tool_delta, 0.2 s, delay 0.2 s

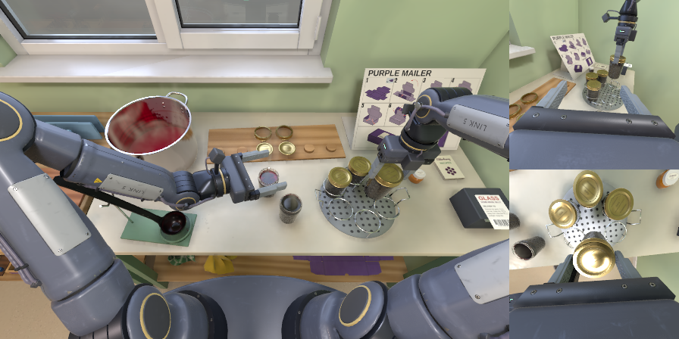R 349 528 361, -1 100 0, 100 1 -4, 73. L 44 502 358, 92 14 36, 37 0 -93, 96. Base. Head 0 54. Camera 757, 0 81 58, 100 0 0

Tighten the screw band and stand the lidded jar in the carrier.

R497575514499500462490 L500500500 B500500500 E501500
